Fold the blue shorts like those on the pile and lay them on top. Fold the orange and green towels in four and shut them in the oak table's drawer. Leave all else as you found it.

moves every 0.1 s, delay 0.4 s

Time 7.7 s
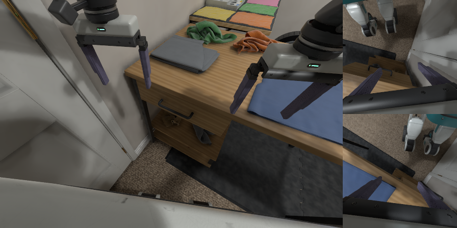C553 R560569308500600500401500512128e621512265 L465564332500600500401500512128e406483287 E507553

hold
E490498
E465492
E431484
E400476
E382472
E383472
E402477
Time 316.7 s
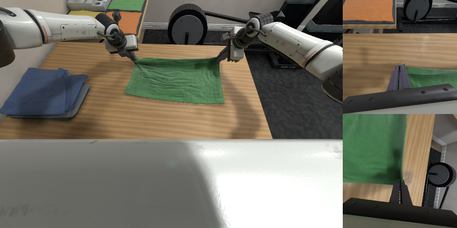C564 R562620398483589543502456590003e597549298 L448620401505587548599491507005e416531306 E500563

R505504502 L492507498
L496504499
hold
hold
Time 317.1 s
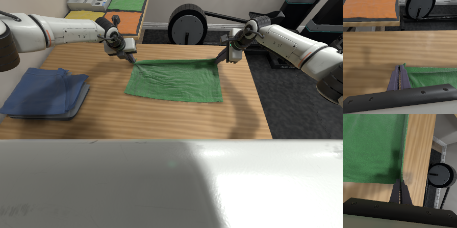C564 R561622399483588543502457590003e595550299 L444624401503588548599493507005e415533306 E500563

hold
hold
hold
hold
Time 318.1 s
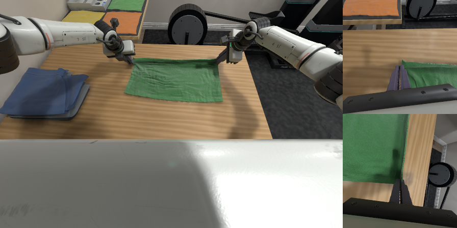C564 R562623399483589543503456590003e595550299 L442625400502588548599493508005e415534306 E500563

hold
L501500500500500500507
L501499499
hold
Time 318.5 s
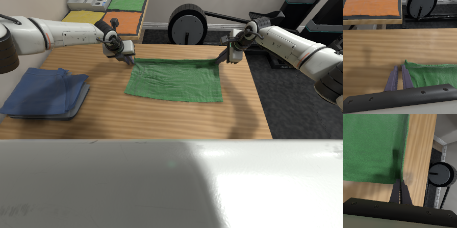C564 R563623399484589543503456590003e595550299 L442626400502588548599494508014e415534306 E500563

L499497499500500501500
L497495498500500502509
L495490497501501503500
L494486497502502504509
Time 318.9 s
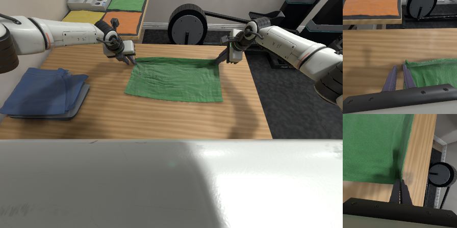C564 R562623399483589543503456590003e595550299 L443625400502588548599494508021e415533306 E500563

L496484500503503504500e491491497
L500484504503504502507e493494497
L504486507503504501500
L506487510503505501503
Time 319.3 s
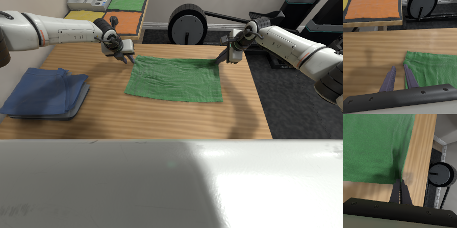C564 R562623399483589543503456590003e595550299 L441622399499587549600497507038e414531305 E500563

L507490509502504500500
L505494508502503500500
L503498505
hold
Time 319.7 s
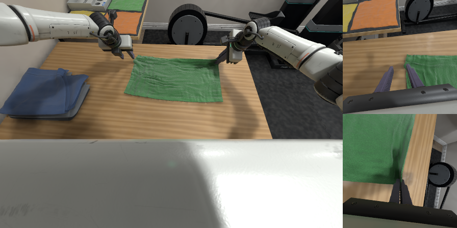C564 R562623399483589543503456590003e595551299 L441616401499585553600500501049e411527304 E500563

hold
L503501502
L507502505501500500500
L510505509502500500500
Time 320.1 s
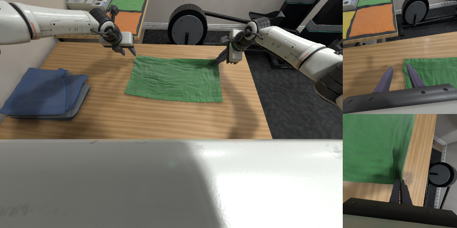C564 R562623399483589543503456590003e595551299 L443614404501584555600501497049e412527305 E500563

L511507512503500500500
L513509512503500500500
L512510512503500499500
L510512510504500499500
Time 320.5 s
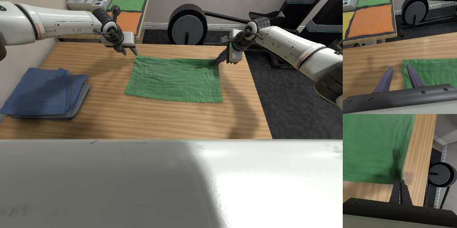C564 R562623399483589543503456590003e595551299 L446615406501583556600500497049e415529306 E500563

L508514510504500500500
L506516509
L504516507501500500500
L502514504
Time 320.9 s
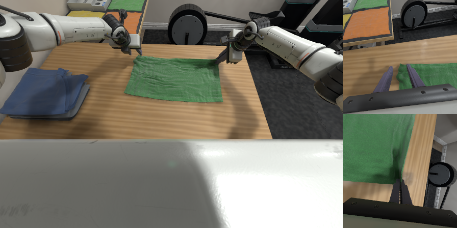C564 R562623399484589543503456590003e595550299 L450618411502581559600500497049e421533307 E500563

L501510502
L500505501
hold
hold
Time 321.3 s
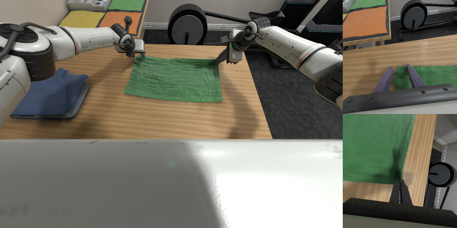C564 R562623399483589543503456590003e595550299 L453626414502579561600500497049e428542308 E500563

L500503500500500500494
hold
hold
hold
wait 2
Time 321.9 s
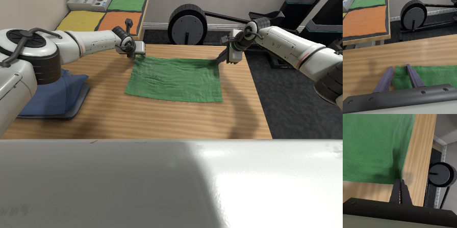C564 R562623399483589543503456590003e595551299 L453626415502578562600499497049e429543308 E500563

L499503499499500501494
hold
hold
L499503499500500501493
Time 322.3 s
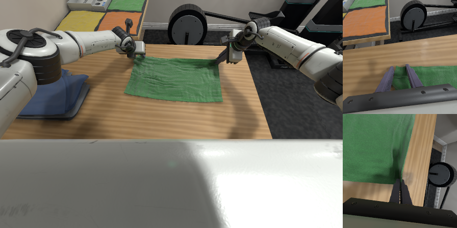C564 R562623399483589543503456590003e595551299 L453626415502578562600499497043e429543308 E500563

hold
hold
hold
L499503499499499500495
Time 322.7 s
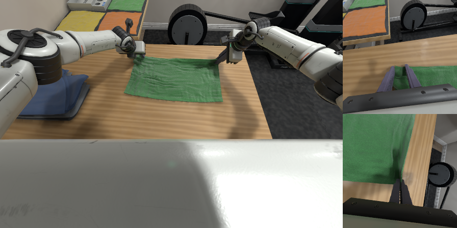C564 R562623399483589543503456590003e595551299 L453626415502578562600500497030e429543308 E500563

hold
hold
hold
L499503499500500501494
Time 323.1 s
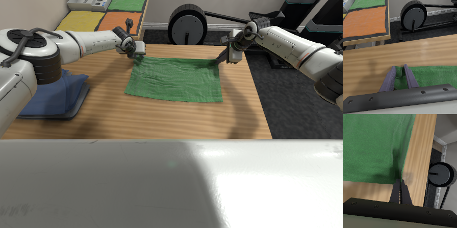C564 R562623399483589543503456590003e595551299 L453626415502578562600500497026e429543308 E500563

hold
hold
hold
L498503499499500500495
hold
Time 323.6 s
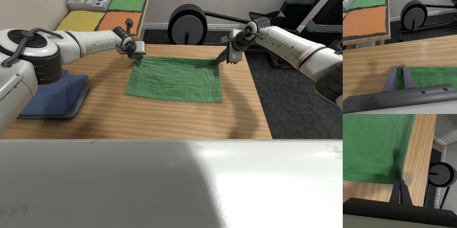C564 R562623399483589543503456590003e595551299 L453626415502578562600500497020e429543308 E500563

hold
hold
L498503499499500501495
hold
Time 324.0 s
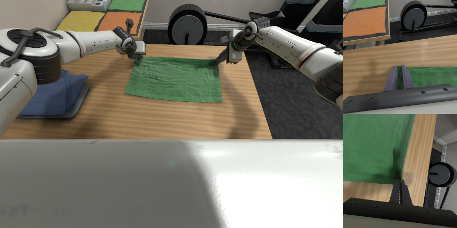C564 R562623399483589543503456590003e595551299 L453626415502578562600500497015e429543308 E500563

hold
hold
L498503499500500501496
hold
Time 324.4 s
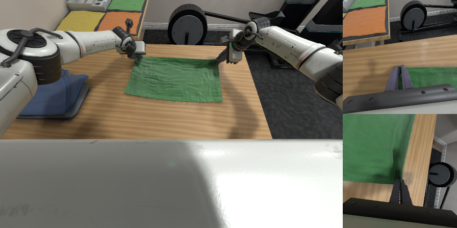C564 R562623399483589543503456590003e595551299 L453626415502578562600499497011e429543308 E500563

hold
L499503499499499500500
hold
hold
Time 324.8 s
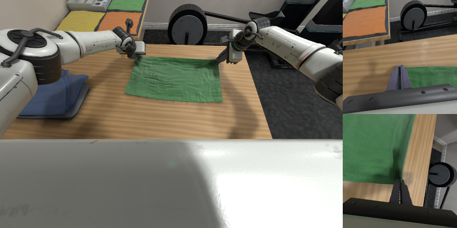C564 R562623399483589543503456590003e595551299 L453626415502578562600500497007e429543308 E500563

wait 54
R500499499500501500500 L499499497499501501500
R500496497 L499495494
R500493494500502500500 L499490492499502500500
R500491491500503500500 L498484490499503500500
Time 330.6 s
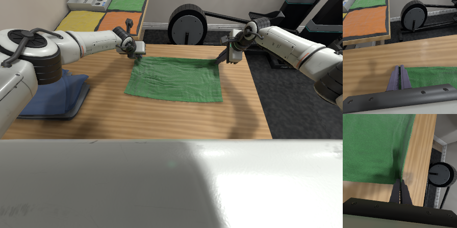C564 R562623399483589543503456590003e595551299 L453626415502578562600500498007e429543308 E500563

R500488489500503500500 L499481487499503500500
R499486488500502500500 L499481485498502500500
R499485487500501500500 L499481484
R499484486 L499481484498501500500
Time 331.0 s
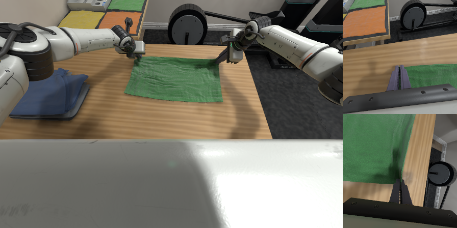C564 R562621398484589544504456590003e597550298 L453624412502579561600500496006e425540308 E500563

R499482486 L498482483
R499481485 L498483483498500500500
R499482484 L499484482
R499483484 L500484482498500500500e484489492
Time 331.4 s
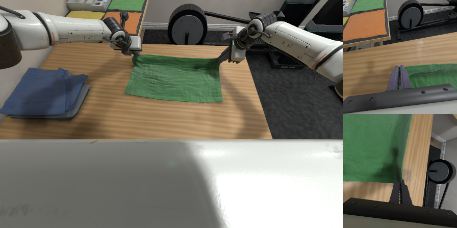C564 R562616392486589544507456590003e603547295 L452616406504580560600500493006e417530306 E500563

R499483483 L498484481
R499484483500500500500 L498484481498500500500
R499486482 L498485480
R498486481501500500500 L499486480
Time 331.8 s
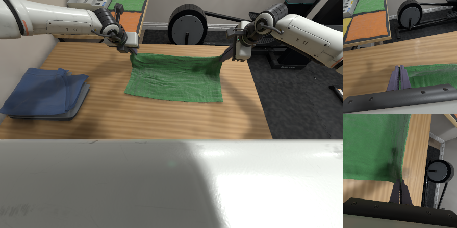C564 R562608386486588545507456590003e609544291 L452608399505581558600500492006e410522303 E500563

R498487480 L498488479498500501500
R498490480 L498491478
R498496479500500500500 L499496477498500500500
R498501478 L498502476
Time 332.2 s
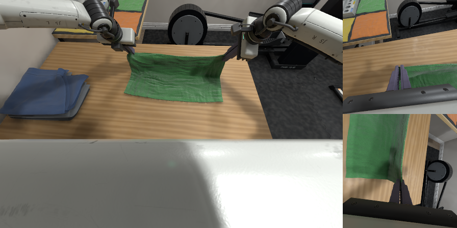C564 R561600377486588545507456589003e616540286 L451601389504582556600500492006e401516298 E500563

R499507478501500500500 L498507477
R499511479 L499511478
R498514480 L499514480e493502495
R498515481500500500500e507501490 L498515481e494503496
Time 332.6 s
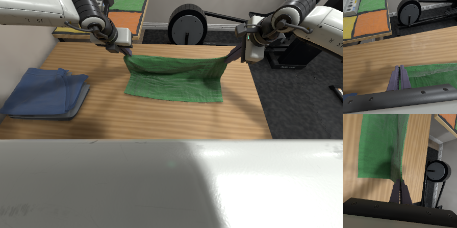C564 R560597369486588546507455589003e619539282 L450597381504584555600500492006e397513295 E500563

R499516482501500500500 L499516481
R499515482 L499516481e490513495
R498517482501500500500 L499517482e488519494
R498517484502500500500 L498517483501500500500e491516495
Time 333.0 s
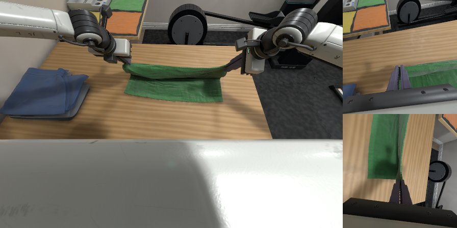C564 R560601359486587547507454588003e624540276 L450602370504584555600500492006e392514292 E500563

R499516487 L498515486
R499513490501500500500 L499513489
R499509493501500500500 L500510493
R499507495 L499507495
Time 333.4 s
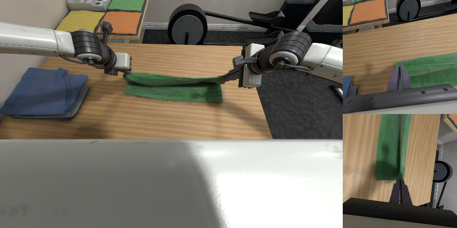C564 R559607352487587548507452588003e626542272 L449608363504584554600500492006e389519290 E500563

R500503497
L500501499
L501500500501500500500
hold
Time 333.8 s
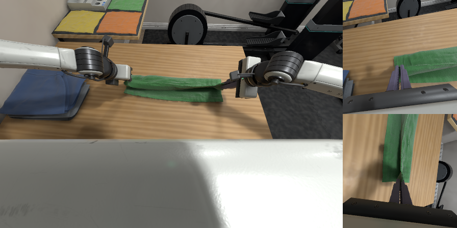C564 R559613348487586550507451587003e627544269 L449614358504583555600500492006e388523289 E500563

hold
hold
hold
hold
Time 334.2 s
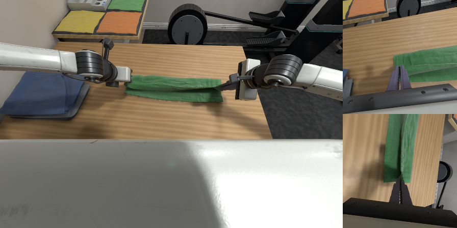C564 R559614347486586550507451587003e628544269 L449615357504583556600500492006e387524289 E500563

R500498502 L500498503
R500496504 L500495507
R501494506 L501491512
R501492508 L502489515499501500500
R500490510499500500500 L502488517
R500490511 L502488519e510491507
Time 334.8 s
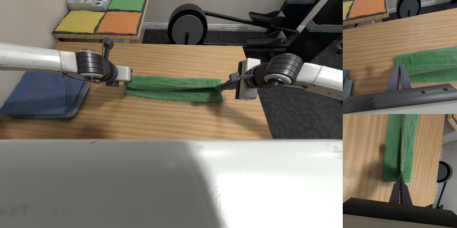C564 R559613348487586550507451587003e627544269 L449614359504583556600500493006e388523289 E500563

R501490512499500500500 L502489521
R502490513 L502491522
R501491513499500500500 L503494523499500500500
R501491513499500500500 L503496524
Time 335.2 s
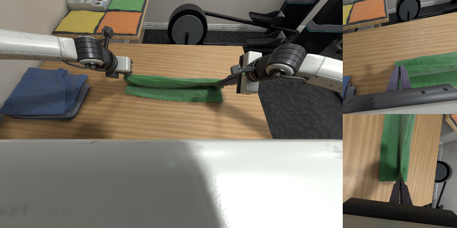C564 R559610351487586549507451587003e627543271 L449610365505583555600500492006e389521290 E500563

R501491513 L503499524501500500500
R501492513 L503500524
R501492513500500500500 L503501524
R502492513499500500500 L504502524502500500500e516503510
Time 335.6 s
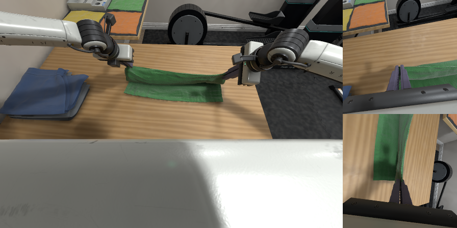C564 R559606357486587548507453588003e625542274 L451606375505584554600500492006e394519294 E500563

R501493512 L504504524
R501494512 L503504523
R501495511 L503505520501500500500
R501496509 L502505516
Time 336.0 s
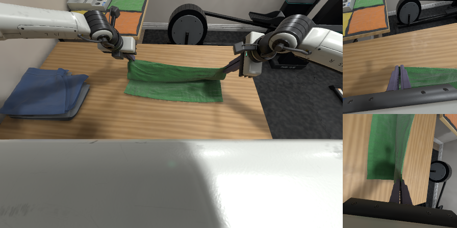C564 R560602362486587547507454588003e623541277 L452606386504583555600500492006e400521298 E500563

R501498506 L501504511501500500500
R500499504 L501503507
L501501504501500500500
hold
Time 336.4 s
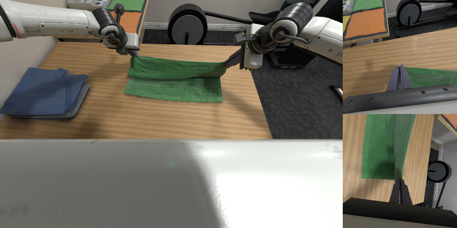C564 R560600367486588546507454589003e621540280 L454608395505583556600500492006e407524302 E500563

hold
R501500500499500500500
hold
hold
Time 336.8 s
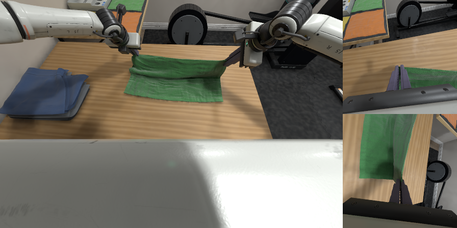C564 R560599369486588546507454589003e620540281 L454609398505582557600500492006e409526303 E500563

hold
hold
hold
hold
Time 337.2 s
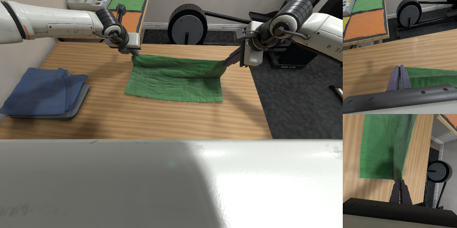C564 R560599369486588546507455589003e620540282 L454609398505582557600500492006e409526303 E500563

hold
R500500498 L499498497500501501500
R500500497 L499497494500502502500
R500500495501500500500 L498495490500504503500
R499501493 L498494486499505504500
R499503491 L497493483499506505500
R500504490501501500500 L497494482500507505500
R499504489 L498498480500508505500
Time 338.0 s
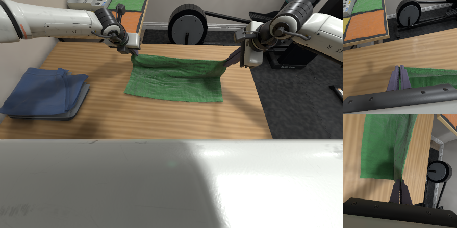C564 R560599368486588546507455589003e620540281 L454608396504582557599502490006e407524302 E500563

R499505488501500500500 L498500480499508505500e490491493
R500507488 L497502480499507505500e492491494
R499509487 L498503480500507505500
R499510486 L497505480500507505500
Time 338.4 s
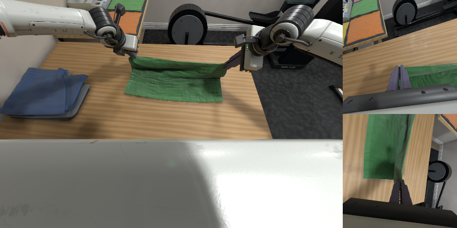C564 R560601364487587547507454588003e622541279 L452606390504582557598508481006e403521300 E500563

R499510487501500500500 L498506481500506504500
R499511487 L497507481500506504500
R499511487e505500493 L498507480500507505500e488504493
R499511487501500500500e504499493 L498507481500507505500e489510493
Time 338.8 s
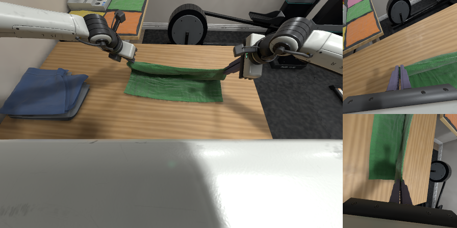C564 R560604359487587548507453588003e624541276 L451606381504583556594515470006e399518297 E500563

R499511488 L498509482500507505500e490509494
R499512488 L497511483500507505500e493503495
R500512489 L497511483500507505500
R500511491501500500500 L498509486500506504500
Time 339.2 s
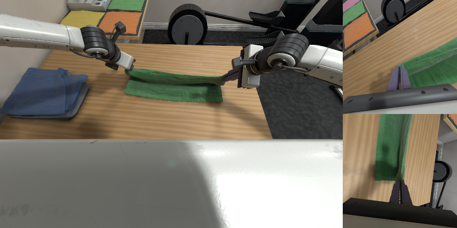C564 R559609353487586549507452587003e626542272 L451609371504583556589522460006e393520293 E500563

R499508493 L498508489500505503500e494508496
R499506495 L498507492500504502500e494510496
R500504497 L499505495500502502500e495509497
R501503498 L500502498500501501500e498505499
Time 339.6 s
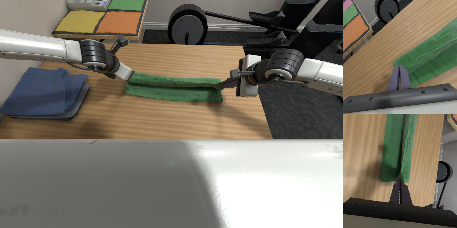C564 R559613348487586549507451587003e627543270 L450613365504583556583528452006e391521292 E500563

L500501499
L499500500
hold
hold
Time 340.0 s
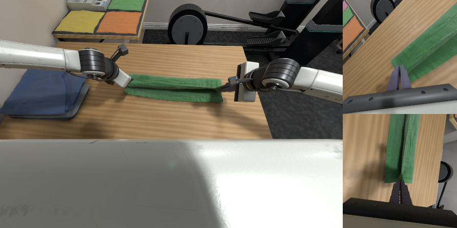C564 R559616346486585550507450587003e628544269 L449616361504583556579531447006e389524290 E500563

R500501499 L499502497500501501500
R500504497501500500500 L499504494501501501500
R499507495 L498506491501502502500
R499508494501500500500 L498507488501503502500
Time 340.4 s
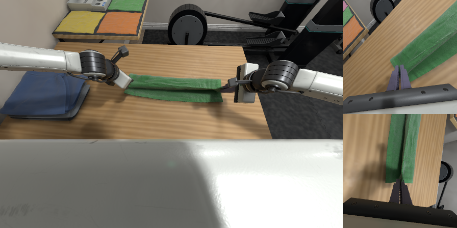C564 R559617346487586550507450587003e628545269 L449617361505583556579531447006e388525290 E500563

R500508493501500500500 L498508487501504502500
R500508493 L499508487501503503500
R500508493501500500500 L499508487501502503500
R500508493502500500500 L499508487500502502500
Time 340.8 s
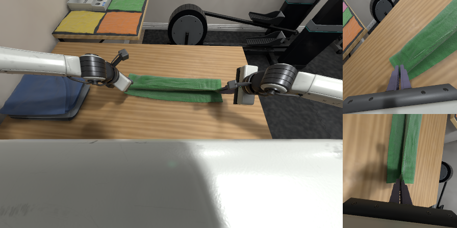C564 R558619345486585551507450586003e628545268 L449618358504582556578533446006e388526289 E500563

R500505494 L498507489500502501500
R500504496 L498505492
R501502498 L499503496
hold
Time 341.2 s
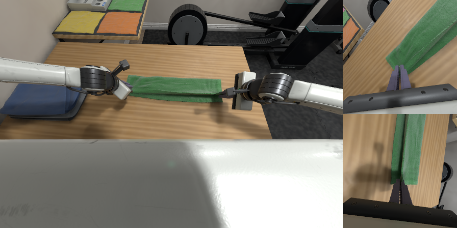C564 R558623341486584552507448585003e628547266 L448622352504582557574536443006e385529287 E500563

hold
hold
R501500500500500499510 L499500499499501501503
R501500499501500499513 L499500498499501501509
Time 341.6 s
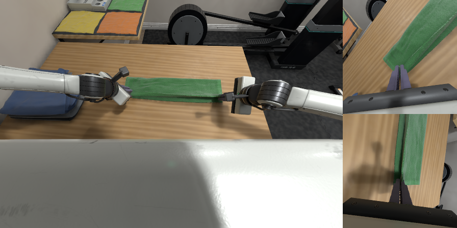C564 R558624340486584553507447585003e629548265 L448624349505582558573537442006e385530287 E500563

R500500498 L498500497
R500500497500500500521 L498500497499500500516
L499500497
R499500498 L500500497499500500500
R499500496499500500500 L499501495498500501500
